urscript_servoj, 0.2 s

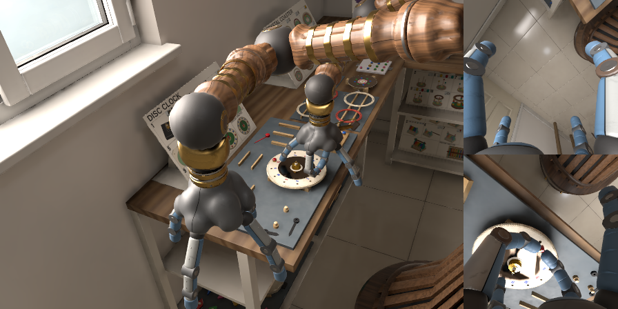R joints 33 62 -113 116 54 -84 8, 457 -8 56, 0 0 -100, 12 99 0, 9, tips 0 -14 163, 127 0 171, 0 14 164, -127 0 171. L joints -18 74 88 124 -77 -101 -14, 446 550 291, 0 0 -100, 0 -100 0, 195, tips 0 110 179, 110 0 179, 0 -110 179, -110 0 179. Torso joints 435. Camera 141 940 867, 45 -67 -59, -87 -48 -11
servoj([0.5720, 1.0741, -1.9721, 2.0255, 0.9436, -1.4710, 0.1432]) # right
rq_move(244) # right
set_thumb([0.000, -0.014, 0.163]) # right
set_index([0.127, 0.000, 0.171]) # right
set_middle([0.000, 0.014, 0.164]) # right
set_ring([-0.127, 0.000, 0.171]) # right
servoj([-0.3220, 1.2858, 1.5367, 2.1650, -1.3476, -1.7550, -0.2466]) # left
rq_move(0) # left
set_thumb([0.000, 0.110, 0.179]) # left
set_index([0.110, 0.000, 0.179]) # left
set_middle([0.000, -0.110, 0.179]) # left
set_ring([-0.110, 0.000, 0.179]) # left
set_torso([0.435])

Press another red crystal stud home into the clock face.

servoj([0.4190, 1.1221, -1.9596, 1.9667, 0.9958, -1.4133, -0.1000]) # right
rq_move(255) # right
set_thumb([0.000, -0.011, 0.161]) # right
set_index([0.128, 0.000, 0.171]) # right
set_middle([0.000, 0.009, 0.161]) # right
set_ring([-0.126, 0.000, 0.171]) # right
servoj([-0.3207, 1.2872, 1.5352, 2.1649, -1.3498, -1.7567, -0.2478]) # left
set_torso([0.434])
